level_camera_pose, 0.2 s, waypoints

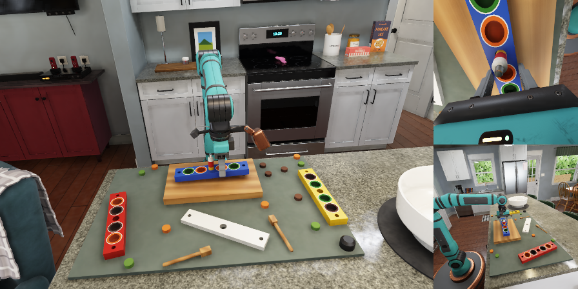R -11 538 810, 0 100 1, -5 -1 100, 51. Base. Camera 610, -3 48 88, 100 5 0
R497635453500600501495499600051 B500500500

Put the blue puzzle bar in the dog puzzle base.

R497638453500600500495500600046
